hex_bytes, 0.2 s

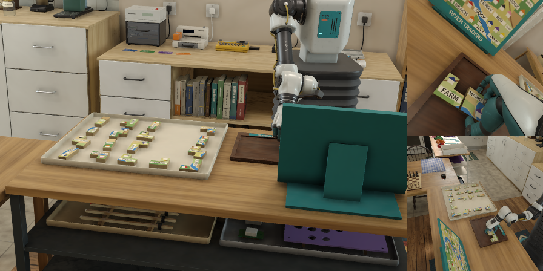R 303 694 1764, 0 100 1, -17 1 -98, 36, tips 15 12 116, 16 82 116, 6 45 63, -10 42 56, -22 42 51. Base. Camera 708, 1 35 94, 100 -3 0

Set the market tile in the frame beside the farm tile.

7FB7F979B8008008009D4800800800800800800800800800800800800800800800800800800
